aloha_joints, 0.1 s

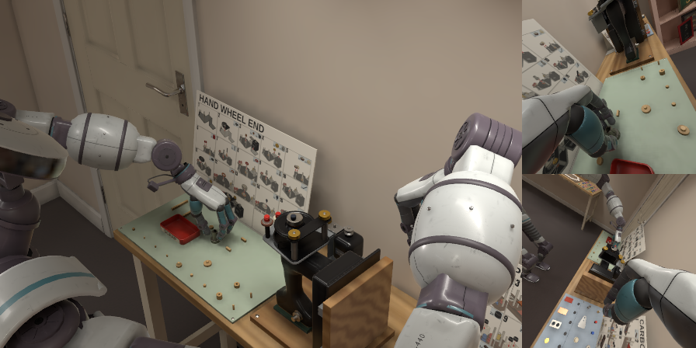R joints 126 66 -77 90 117 -94 -53, 675 -411 1178, -2 -17 -99, 11 98 -17, 0, tips 21 49 153, 25 66 155, 9 55 85. L joints 105 64 -99 99 106 -36 -38, 708 278 804, 2 -5 -100, -50 86 -5, 22, tips 21 -37 153, 34 -79 155, 9 -79 155. Torso joints 426. Base. Camera -111 -908 1948, 53 63 -56, 75 -67 -4
[1.840, 1.110, -1.720, 1.728, 1.853, -0.631, -0.671, 0.19, 0.021, -0.037, 0.153, 0.034, -0.079, 0.155, 0.009, -0.079, 0.155, 2.201, 1.152, -1.350, 1.577, 2.036, -1.645, -0.927, 0.00, 0.021, 0.049, 0.153, 0.025, 0.066, 0.155, 0.009, 0.055, 0.085, 0.426, 0.000, 0.000, 0.000]

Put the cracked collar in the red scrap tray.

[1.835, 1.109, -1.719, 1.726, 1.852, -0.627, -0.673, 0.19, 0.021, -0.036, 0.153, 0.034, -0.079, 0.155, 0.009, -0.080, 0.155, 2.201, 1.152, -1.350, 1.576, 2.037, -1.645, -0.927, 0.00, 0.021, 0.051, 0.152, 0.026, 0.063, 0.154, 0.009, 0.054, 0.086, 0.426, 0.000, 0.000, 0.000]
